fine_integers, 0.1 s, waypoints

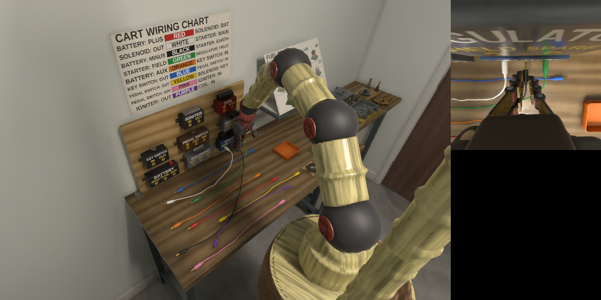R 640 -412 969, 21 -4 -98, -17 -98 0, 11. Camera 45 434 1833, 47 -59 -65, -78 -63 1
64001,-41151,96854,30893,-2677,3302,1138

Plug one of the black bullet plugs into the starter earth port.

64289,-41143,96829,30894,-2681,3294,0
